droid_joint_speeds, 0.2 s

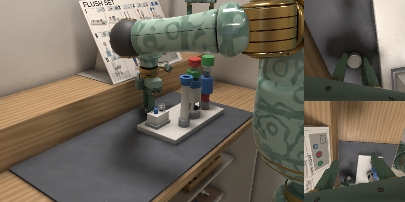R joints 124 20 -115 70 152 -105 138, 560 -147 298, -1 0 -100, -88 -47 1, 68. L joints 87 25 -103 80 109 -86 -25, 525 135 32, 0 0 -100, -96 28 0, 28. Torso joints 353. Base. Camera -264 810 483, 70 -61 -38, -66 -75 1

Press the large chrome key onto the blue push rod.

[0.00, 0.00, 0.00, 0.00, 0.00, 0.00, 0.00, 0.38, 0.34, 0.17, 0.02, 0.37, 0.30, -0.26, 0.45, 1.00, 0.000, 0.000, 0.000, 0.00]
